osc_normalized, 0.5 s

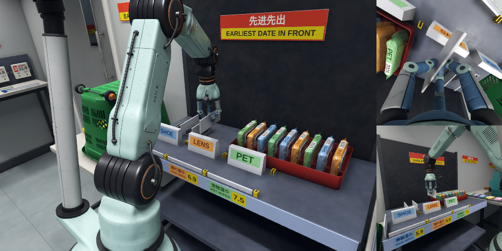R 445 130 148, 3 1 -100, -3 100 1, 0, tips 0 -11 146, 5 4 146, -5 4 146. Base. Camera -287 -429 556, 66 62 -43, 65 -75 -8

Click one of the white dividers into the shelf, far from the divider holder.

[-0.249, -0.808, -0.004, 0.001, -0.033, -0.013, 0.67, 0.000, 0.000, 0.000, 0.000, 0.000, 0.000, 0.000, 0.000, 0.000, 0.000, 0.000, 0.000]
